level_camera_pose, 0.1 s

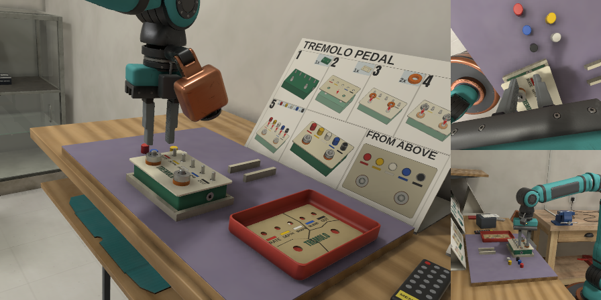R -92 221 644, 0 100 0, 88 0 48, 27. Camera 312, 4 34 94, 99 -11 0
R477555411500600500588500548027

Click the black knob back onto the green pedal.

R477560421500600500581500559025
